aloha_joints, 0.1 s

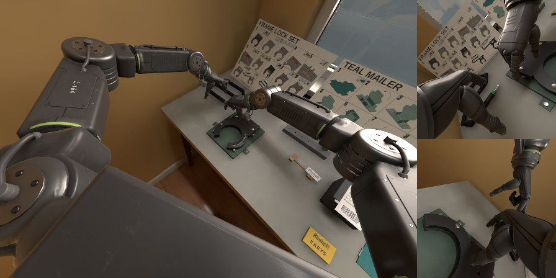R joints 75 7 -94 63 90 -35 -15, 582 119 857, 4 11 -99, 40 91 12, 45, tips 13 0 105, 13 79 106, 5 37 63, -8 34 55, -18 32 50. L joints 91 44 -110 75 107 -35 -17, 633 221 891, 0 0 -100, -76 65 0, 81, tips 13 11 103, 20 -89 104, 6 -90 105, -9 -33 55, -18 -33 50. Torso joints 711. Base. Camera 119 29 1367, 49 22 -84, 40 -91 0
[1.580, 0.769, -1.927, 1.308, 1.861, -0.605, -0.304, 1.00, 0.013, 0.011, 0.103, 0.020, -0.089, 0.104, 0.006, -0.090, 0.105, -0.009, -0.033, 0.055, -0.018, -0.033, 0.050, 1.307, 0.118, -1.645, 1.091, 1.571, -0.609, -0.265, 0.56, 0.013, 0.000, 0.105, 0.013, 0.079, 0.106, 0.005, 0.037, 0.063, -0.008, 0.034, 0.055, -0.018, 0.032, 0.050, 0.711, 0.000, 0.000, 0.000]

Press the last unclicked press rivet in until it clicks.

[1.580, 0.770, -1.926, 1.308, 1.861, -0.605, -0.304, 1.00, 0.012, 0.011, 0.103, 0.020, -0.089, 0.104, 0.006, -0.090, 0.105, -0.009, -0.033, 0.055, -0.018, -0.033, 0.050, 1.287, 0.087, -1.580, 1.044, 1.688, -0.710, -0.487, 0.41, 0.013, 0.010, 0.105, 0.013, 0.069, 0.106, 0.005, 0.037, 0.064, -0.008, 0.033, 0.055, -0.018, 0.032, 0.050, 0.711, 0.000, 0.000, 0.000]
